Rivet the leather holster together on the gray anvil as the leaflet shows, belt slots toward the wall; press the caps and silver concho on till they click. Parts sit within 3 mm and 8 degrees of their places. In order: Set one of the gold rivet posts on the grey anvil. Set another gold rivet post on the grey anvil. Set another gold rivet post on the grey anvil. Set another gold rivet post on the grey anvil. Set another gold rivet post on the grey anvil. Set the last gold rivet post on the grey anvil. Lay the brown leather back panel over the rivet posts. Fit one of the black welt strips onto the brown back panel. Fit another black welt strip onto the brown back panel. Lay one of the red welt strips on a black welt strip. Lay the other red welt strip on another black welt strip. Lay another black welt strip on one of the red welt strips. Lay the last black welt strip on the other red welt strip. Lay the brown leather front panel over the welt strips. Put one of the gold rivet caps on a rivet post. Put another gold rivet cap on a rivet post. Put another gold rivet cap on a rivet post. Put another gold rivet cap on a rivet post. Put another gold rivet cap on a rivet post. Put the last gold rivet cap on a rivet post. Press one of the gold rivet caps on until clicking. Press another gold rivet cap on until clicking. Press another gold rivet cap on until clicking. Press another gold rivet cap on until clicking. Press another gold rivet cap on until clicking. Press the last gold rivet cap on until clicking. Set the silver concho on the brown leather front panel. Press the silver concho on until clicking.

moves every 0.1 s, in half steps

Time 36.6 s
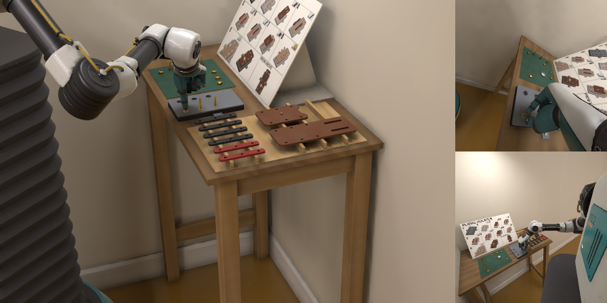C530 R467703674500600500504500600000t515536624i516554626m506544570r490540562l479539556e425649583

Rt500496500i499504500
Rt500494500i499508500m500500501r500500501l500500501
R500496500t500497500m500500502r500500502l500500502
R500488500m500500502
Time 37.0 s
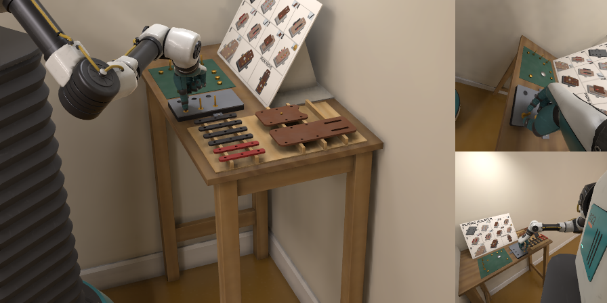C530 R467703674500600500504500600006t515531624i515561626m506544572r490540564l479539558e425648583

R499476504m500500502r500500502l500500502
R495464519500498500500
R490458538500496500500m500500501r500500501
R485470566500496500500
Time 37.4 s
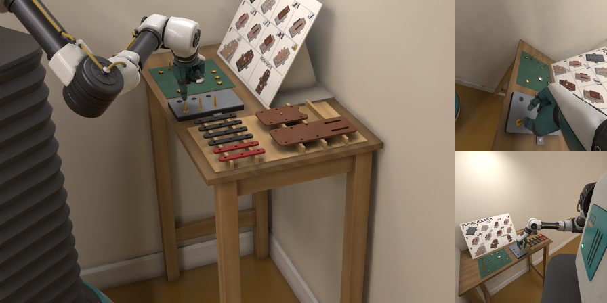C530 R466696678500600500502500600006t515532624i515562626m506544574r490540565l478539559e427648584

R481484589500494500500
R478494605500494500500
R477496612498492500500
R477498612498492498500
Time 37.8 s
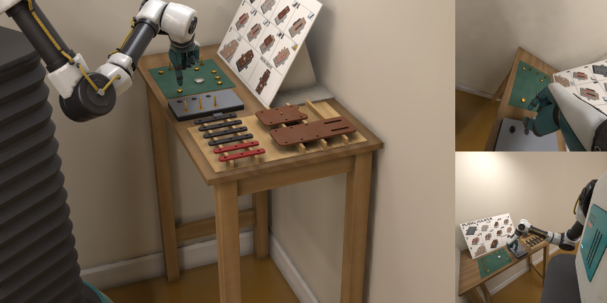C530 R462695699499600500497500600006t515532624i515562626m506544574r490540566l478539559e417667612

R477498610500492498500
R476496608500494500500
R476496608500494500500
R477496610500494498500
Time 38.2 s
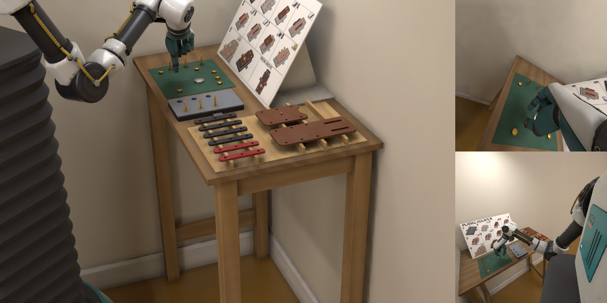C530 R458696721499600500493500600006t515532624i515562626m506544574r490540566l478539559e409671642

R474496608500494498500
R474496608502494498500
R476496606502492500500
R480502593
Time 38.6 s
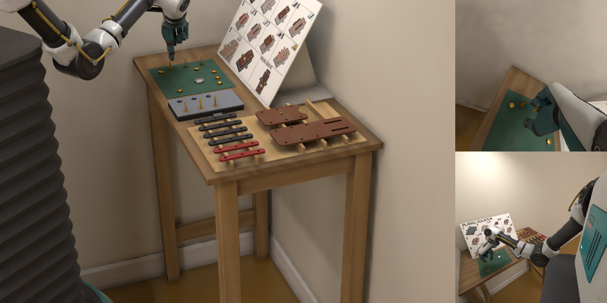C530 R454696742499600500488500599006t515532624i515562626m506544574r490540566l478539559e404665663

R484510572500496498500
R487518543
R493518519502498498500
R497512505
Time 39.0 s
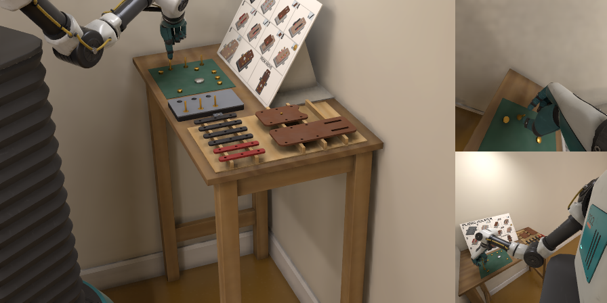C530 R453699750500600500486500599006t515532624i515562626m506544574r490540566l478539559e403660671

R498504500
hold
hold
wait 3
R495494497
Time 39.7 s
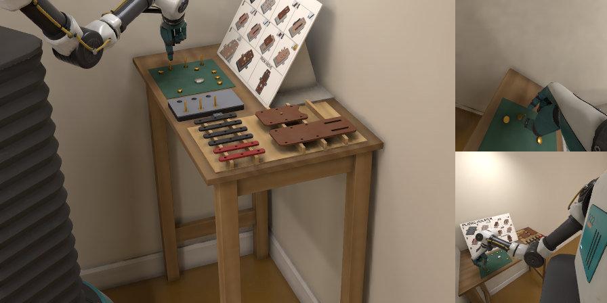C530 R453700750500600500486500599006t515532624i515562626m506544574r490540566l478539559e403660671

hold
R498496498
R498498500
hold
hold
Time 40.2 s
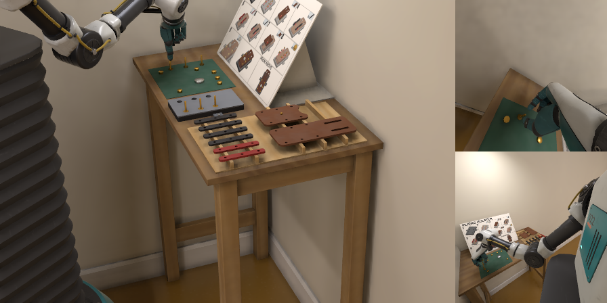C530 R452700750500600500486500599006t515532624i515562626m506544574r490540566l478539559e403660671

R498506498
R496518499
R496524499
R498520500
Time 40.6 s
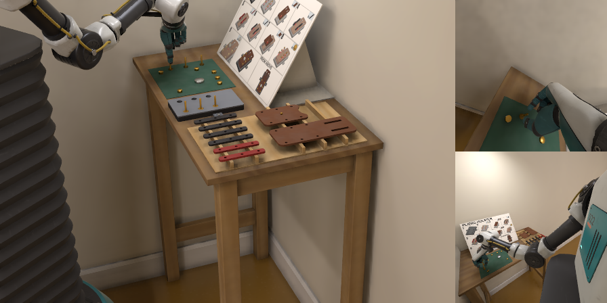C530 R452703750500600500486500599006t515532624i515562626m506544574r490540566l478539559e403661671

R498512500
hold
hold
R496498499t500503500i501495499
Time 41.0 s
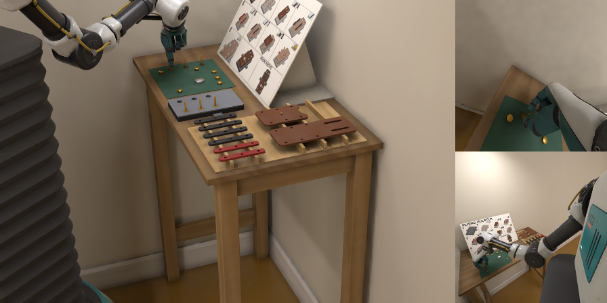C530 R452705750500600500486500599006t515532624i515562626m506544574r490540566l478539559e403661670

Rt500504500i501493499
Rt500504500i501494500
Rt500504500i500496500
Rt500504500i500496500
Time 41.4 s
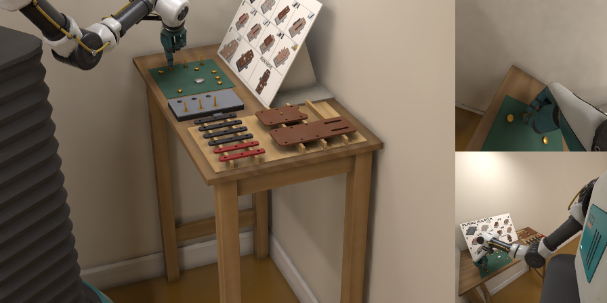C530 R452705750500600500486500599000t515537624i516555626m506544574r490540566l478539559e403661670

Rt500504500i501495500
Rt500501499i500498499
Rt500502499i500497498m500499499r500500499l501500499
R498488498i500498498m500500498r500500498l501500498
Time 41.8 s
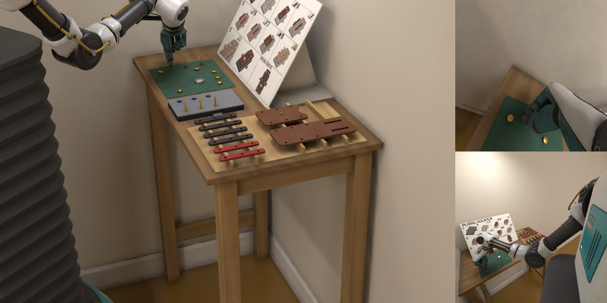C530 R452705750500600500486500599000t515535624i517552626m506544573r490540565l479539559e403661670

R498476498i500501499m500500497
R500454498i500501499r500500498
R503440493500502500500
R518442464500504500500
